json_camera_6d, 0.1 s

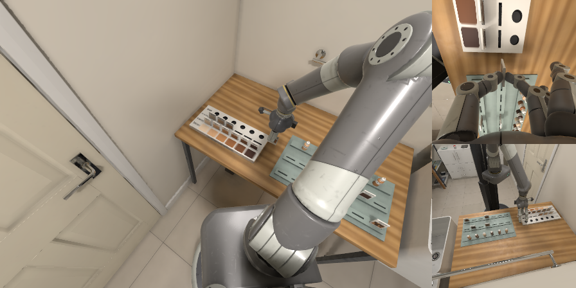R 280 -41 925, 7 47 88, 56 -75 36, 0, tips 0 -13 175, 30 101 174, 0 9 178, -30 94 176. Base. Camera 893, 0 -55 -84
{"arm": {"position": [0.280, -0.041, 0.925], "rotation": [-0.824, -0.472, 0.314, 0.563, -0.746, 0.355], "gripper": 0.000, "thumb": [0.000, -0.013, 0.175], "index": [0.030, 0.101, 0.174], "middle": [0.000, 0.009, 0.178], "ring": [-0.030, 0.094, 0.176]}, "base": [0.000, 0.000, 0.000]}

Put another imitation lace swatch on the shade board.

{"arm": {"position": [0.228, -0.065, 0.947], "rotation": [-0.829, -0.468, 0.305, 0.555, -0.754, 0.352], "gripper": 0.000, "thumb": [0.000, 0.000, 0.169], "index": [0.030, 0.100, 0.174], "middle": [0.000, -0.012, 0.168], "ring": [-0.030, 0.094, 0.176]}, "base": [0.000, 0.000, 0.000]}
